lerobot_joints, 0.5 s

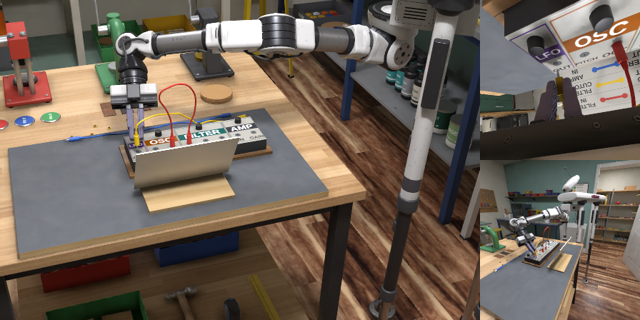R joints -51 108 121 56 99 96 65, 765 447 101, -32 65 -69, -90 -44 0, 11. Torso joints 644. Base. Camera 131 1635 909, 25 -80 -55, -95 -31 2
{"j1.pos": -50.5, "j2.pos": 108.1, "j3.pos": 121.0, "j4.pos": 55.9, "j5.pos": 99.5, "j6.pos": 96.4, "j7.pos": 64.9, "grip.pos": 10, "t1.pos": 643.5, "forward.pos": 0.0, "left.pos": 0.0, "turn_left.pos": 0.0}

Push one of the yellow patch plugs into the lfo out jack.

{"j1.pos": -50.5, "j2.pos": 108.0, "j3.pos": 121.0, "j4.pos": 56.7, "j5.pos": 99.4, "j6.pos": 96.5, "j7.pos": 64.0, "grip.pos": 0, "t1.pos": 643.5, "forward.pos": 0.0, "left.pos": 0.0, "turn_left.pos": 0.0}
